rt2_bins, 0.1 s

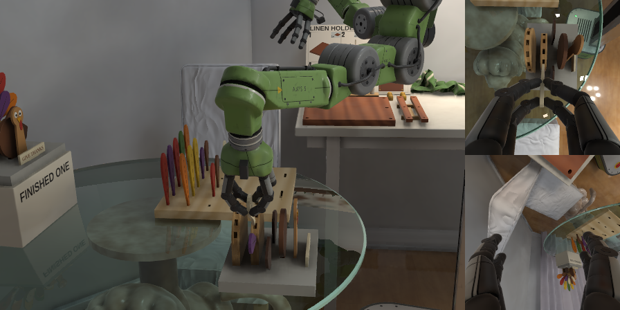R 540 -438 331, 40 39 -83, -69 72 0, 126, tips 18 -74 147, 18 74 147, -18 74 147, -18 -74 147. L 323 611 185, 9 -34 -94, -98 -20 -2, 1, tips 19 8 146, 18 -9 146, -18 -9 146, -18 8 146. Base. Camera -36 1633 651, 34 -88 -32, -94 -35 -3

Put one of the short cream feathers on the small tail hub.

0 128 128 128 128 128 128 0 128 128 128 128 128 128 128 128 128 128 128 128 128 128 128 128 128 128 255 128 128 128 128 128 128 128 128 128 128 128 128 128 128 128
